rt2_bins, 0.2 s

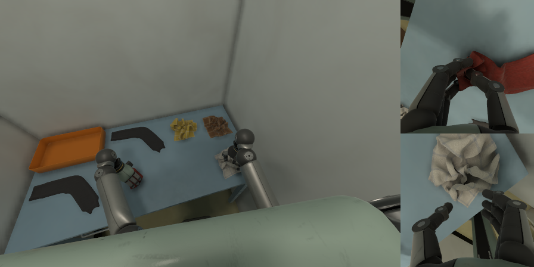R 424 -234 905, 1 1 -100, -57 -82 -1, 57, tips 0 -38 145, 23 37 147, 0 37 147, -23 37 147. L 421 299 832, -18 -20 -96, 63 72 -27, 1, tips 0 6 145, 23 1 144, 0 -14 149, -23 1 144. Base. Head -9 54. Camera 126 -11 1625, 57 -9 -81, -15 -99 0

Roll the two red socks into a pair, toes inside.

0 128 128 128 128 128 128 139 128 128 128 128 128 128 128 128 128 128 128 128 122 123 131 137 120 125 255 128 128 128 128 128 128 128 128 128 128 128 128 128 128 128 128 128
